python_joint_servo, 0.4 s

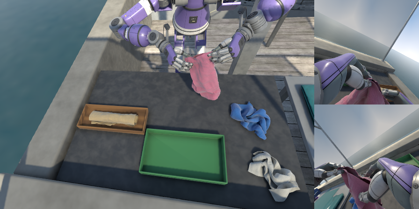R joints 84 60 -61 128 28 -28 121, 521 -40 1067, 18 93 -31, 98 -15 10, 39, tips 15 18 125, 21 72 126, 4 71 125, -12 72 122. L joints 161 48 -136 114 165 3 14, 560 41 1136, 5 -88 -47, -99 0 -11, 0, tips 14 -39 125, 23 -50 126, 5 -50 126, -13 -47 121. Torso joints 396. Base. Camera 1119 -97 1647, -52 -13 -85, -7 99 -11
right.servo_j([1.466, 1.049, -1.064, 2.228, 0.497, -0.487, 2.119])
right.gripper.move(0.039)
right.move_thumb(0.015, 0.018, 0.125)
right.move_index(0.021, 0.072, 0.126)
right.move_middle(0.004, 0.071, 0.125)
right.move_ring(-0.012, 0.072, 0.122)
left.servo_j([2.811, 0.845, -2.368, 1.981, 2.880, 0.058, 0.244])
left.gripper.move(0.000)
left.move_thumb(0.014, -0.039, 0.125)
left.move_index(0.023, -0.050, 0.126)
left.move_middle(0.005, -0.050, 0.126)
left.move_ring(-0.013, -0.047, 0.121)
torso.move(0.396)
base.move(0.000, 0.000, 0.000)

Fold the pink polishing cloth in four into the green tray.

right.gripper.move(0.024)
right.move_thumb(0.015, 0.026, 0.125)
right.move_index(0.021, 0.062, 0.126)
right.move_middle(0.004, 0.063, 0.125)
right.move_ring(-0.012, 0.064, 0.122)
left.move_thumb(0.019, -0.068, 0.112)
left.move_index(0.019, -0.032, 0.118)
left.move_middle(0.005, -0.042, 0.121)
